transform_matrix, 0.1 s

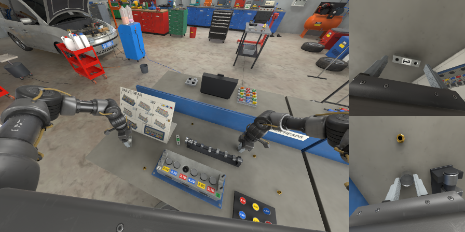R 521 -388 24, 0 0 -100, -95 30 0, 35. L 501 362 40, 0 0 -100, 95 30 0, 96. Base. Camera 128 8 737, 66 7 -75, 11 -99 0
right matrix: -0.298 -0.954 -0.002 0.521 -0.954 0.298 0.001 -0.388 0.000 0.002 -1.000 0.024; gripper: 0.035
left matrix: -0.298 0.955 0.002 0.501 0.955 0.298 -0.004 0.362 -0.005 0.000 -1.000 0.040; gripper: 0.096
base: 0.000 0.000 0.000

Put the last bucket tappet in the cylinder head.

right matrix: -0.299 -0.954 0.000 0.521 -0.954 0.299 0.000 -0.388 0.000 0.000 -1.000 0.030; gripper: 0.030
left matrix: -0.298 0.955 0.002 0.501 0.955 0.298 -0.005 0.362 -0.005 0.000 -1.000 0.040
